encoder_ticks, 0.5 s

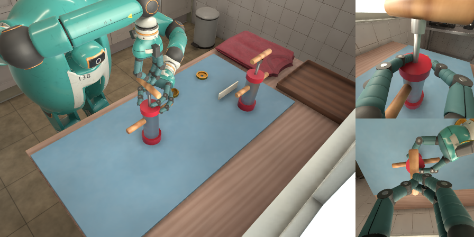R joints 119 42 -77 80 112 -100 -10, 469 -42 1155, 1 -2 -100, 26 97 -2, 0, tips 0 -2 142, 12 4 145, -12 3 146. L joints 50 47 -40 113 -90 29 -116, 466 -33 1039, 27 -94 -20, -96 -28 0, 46, tips 0 39 145, 12 -9 147, -12 -38 146. Torso joints 478. Base. Camera 893 -536 1683, -36 57 -73, 82 57 4
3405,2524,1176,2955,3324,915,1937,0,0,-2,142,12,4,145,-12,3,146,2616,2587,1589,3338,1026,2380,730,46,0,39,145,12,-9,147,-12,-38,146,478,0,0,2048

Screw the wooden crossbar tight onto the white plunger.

3402,2526,1177,2960,3326,917,1947,37,0,-28,145,12,25,146,-12,27,147,2615,2587,1589,3339,1025,2379,728,31,0,11,138,12,13,135,-12,-15,142,478,0,0,2048
